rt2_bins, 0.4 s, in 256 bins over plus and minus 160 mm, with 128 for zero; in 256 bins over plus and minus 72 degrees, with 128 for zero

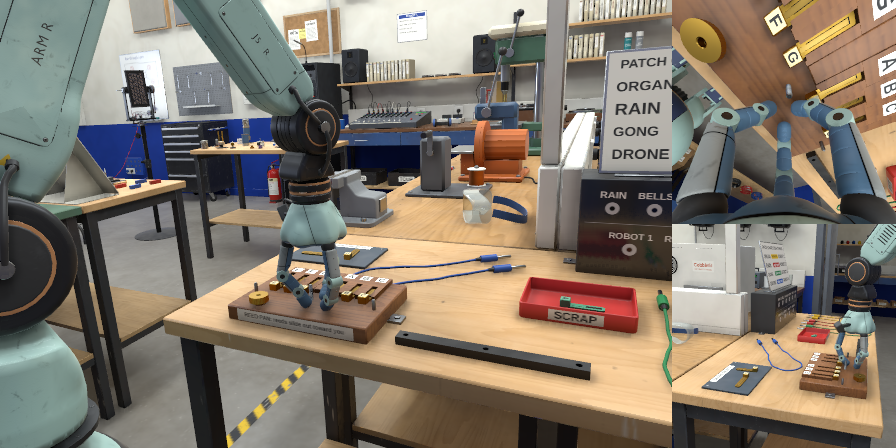R 319 -143 42, 0 0 -100, 45 -89 0, 21, tips 0 -18 146, 16 9 146, -16 10 146. Base. Camera -289 -466 332, 88 41 -25, 41 -91 -6

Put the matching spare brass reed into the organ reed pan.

0 135 128 128 128 128 128 217 128 128 128 129 129 128 128 128 128 128 128 128
